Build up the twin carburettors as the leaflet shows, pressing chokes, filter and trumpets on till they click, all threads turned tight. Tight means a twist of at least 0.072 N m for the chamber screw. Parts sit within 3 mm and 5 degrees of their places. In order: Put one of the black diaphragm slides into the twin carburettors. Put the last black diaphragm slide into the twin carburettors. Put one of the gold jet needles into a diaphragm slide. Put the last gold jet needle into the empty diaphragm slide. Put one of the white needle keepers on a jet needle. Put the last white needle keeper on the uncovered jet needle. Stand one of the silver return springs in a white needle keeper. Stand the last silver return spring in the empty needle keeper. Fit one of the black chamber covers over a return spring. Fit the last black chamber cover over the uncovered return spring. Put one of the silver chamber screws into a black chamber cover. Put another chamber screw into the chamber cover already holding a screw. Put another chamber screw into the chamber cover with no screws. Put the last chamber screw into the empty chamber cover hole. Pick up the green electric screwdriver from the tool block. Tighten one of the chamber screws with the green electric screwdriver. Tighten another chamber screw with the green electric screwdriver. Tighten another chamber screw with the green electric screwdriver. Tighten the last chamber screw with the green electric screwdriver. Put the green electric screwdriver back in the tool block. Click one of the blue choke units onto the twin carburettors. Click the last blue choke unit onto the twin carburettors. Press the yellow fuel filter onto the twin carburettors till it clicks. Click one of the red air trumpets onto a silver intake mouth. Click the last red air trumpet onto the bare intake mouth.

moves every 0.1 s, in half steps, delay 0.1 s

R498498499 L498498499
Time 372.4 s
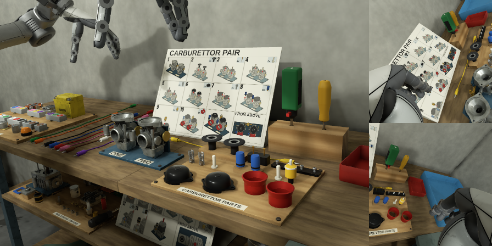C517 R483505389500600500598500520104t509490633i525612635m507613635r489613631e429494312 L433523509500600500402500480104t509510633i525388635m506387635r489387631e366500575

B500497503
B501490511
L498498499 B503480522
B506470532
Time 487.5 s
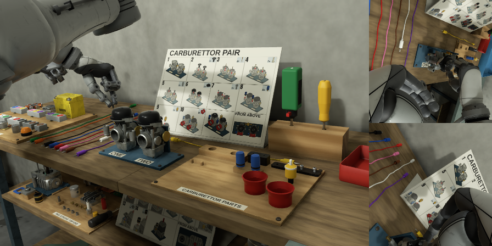C517 R442557502538590480559493581000t517539635i518560636m507547574r489544566e465492427 L397527521528482406453412503022t515469634i525431636m506430635r489430631e323526497

hold
hold
R501502494
R501508494
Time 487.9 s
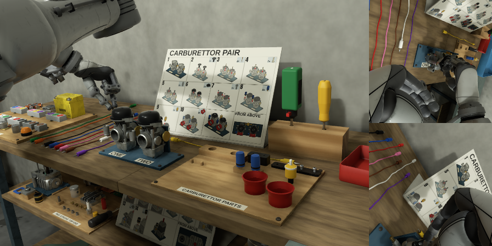C517 R442558502538590481558493581000t517539635i518560636m507547574r489544566e465492427 L397527521528482406453412503022t515469634i525431636m506430635r489430631e323526497

R501510494
R501510496
hold
hold
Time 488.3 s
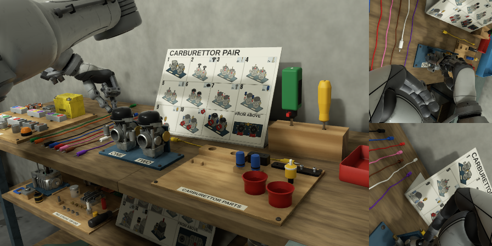C517 R442560501538591481558493581000t517539635i518560636m507547574r489544566e465493427 L397527521528482406453412503022t515469634i525431636m506430635r489430631e323526497

hold
hold
R499500496t500504499i500496499
Rt500501500i500499500
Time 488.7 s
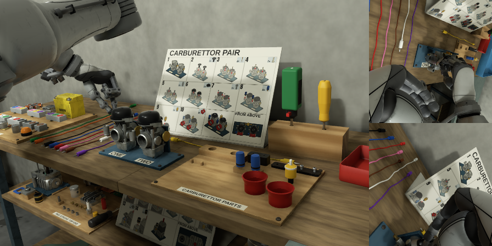C517 R442560501538591481559493581000t517539635i518560636m507547574r489544566e465493427 L397527521528482406453412503022t515469634i525431636m506430635r489430631e323526497

R501500498t500499500i500501500
hold
R501498496t500499500i500501500
Rt500499500i500501500
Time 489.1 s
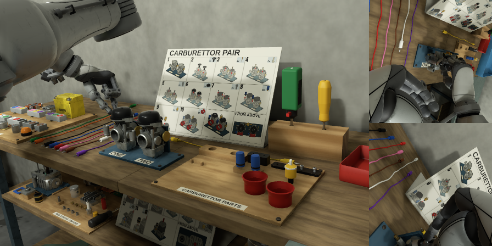C517 R442561501538591481559493581000t516538635i518562636m507547574r489544566e465493427 L397527521528482406453412503022t515469634i525431636m506430635r489430631e323526497

Rt500497500i500503500
Rt499496500i499505500m500500502r500500502
Rm500499503r500499503
Rm500499504r500499504
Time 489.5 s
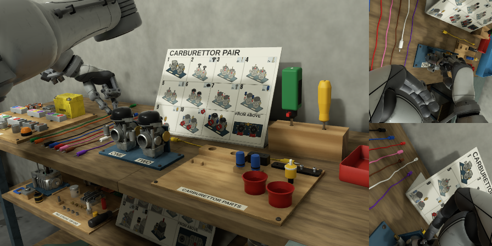C517 R442561501538591481559493581005t516535635i517565636m507547575r489544567e465493427 L397527521528482406453412503022t515469634i525431636m506430635r489430631e323526497

R501494496t500501499i500500499m500500502r500499503
R507476494m500500502r500500502
R519458487m500500502
R551464471m500500502r500500501
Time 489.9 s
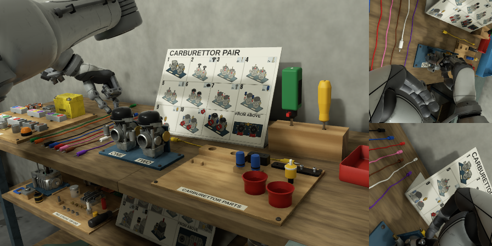C517 R443558501538590481559493581005t516535634i517565635m507547579r489543571e467490426 L397527521528482406453412503022t515469634i525431636m506430635r489430631e323526497

R580482458e579488470
R595494450e590496463
R599496449e588496458
R597496449500500498500
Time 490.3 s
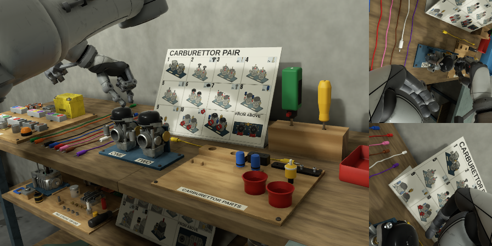C517 R460554492538591481558492581005t516535634i517566635m507547580r489543571e487487417 L398527521528482406453412503022t515469634i525431636m506430635r489430631e323526497

R596498447
R594498448
R597500449
R599504449
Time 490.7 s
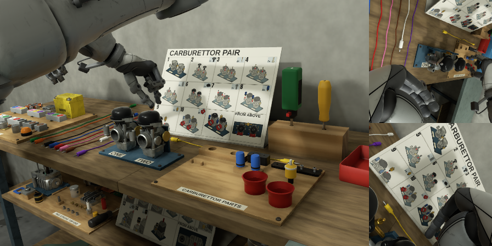C517 R481554481539590482558492581005t516535634i517566635m507547580r489543571e504485404 L397527521528482406453412503022t515469634i525431636m506430635r489430631e323526497

R597508449
R595514450e562516435
R593522450e556520437
R593528450
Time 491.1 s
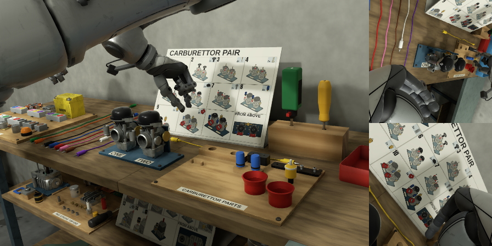C517 R501557471539590481558492581005t516535634i517566635m507547580r489543571e517486389 L397527521528482406453412503022t515469634i525431636m506430635r489430631e323526497

R593532452
R591534453
R593534452
R593534450
